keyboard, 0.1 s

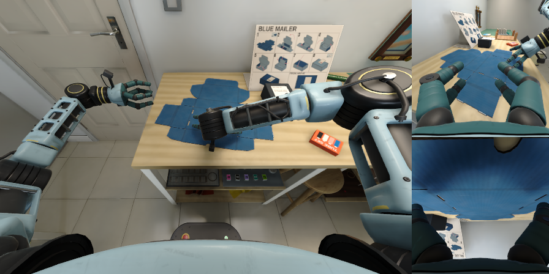R 47 425 385, 13 73 67, -98 1 19, 112, tips 19 -95 113, 19 93 114, -19 93 114, -19 -95 113. L -228 332 466, 95 14 27, 27 -1 -96, 57, tips 19 37 131, 19 -36 131, -19 -36 131, -19 36 131. Base. Head 0 53. Camera 1267, 0 80 60, 100 0 0

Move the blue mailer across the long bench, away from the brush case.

L> z3
